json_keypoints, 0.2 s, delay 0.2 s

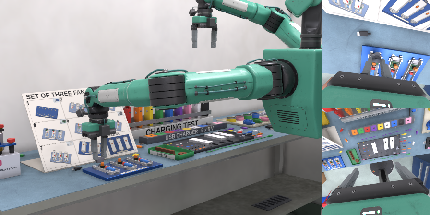R 536 36 1235, 0 0 -100, 0 -100 0, 110. L 490 628 856, 0 -1 -100, -1 -100 1, 25. Base. Camera -766 1495 1255, 73 -67 -15, -68 -73 0
{"right": {"points": [536.5, 36.0, 1355.4, 536.2, 100.8, 1235.2, 536.1, -29.2, 1235.5]}, "left": {"points": [490.5, 628.5, 976.2, 490.1, 605.2, 856.3, 490.6, 650.2, 856.1]}, "base": [0.0, 0.0, 0.000]}

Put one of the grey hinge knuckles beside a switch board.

{"right": {"points": [535.8, 35.9, 1355.6, 535.7, 100.7, 1235.5, 535.7, -29.3, 1235.7]}, "left": {"points": [490.1, 632.7, 970.6, 490.2, 612.2, 850.7, 490.5, 652.8, 850.6]}, "base": [0.1, 0.1, 0.000]}
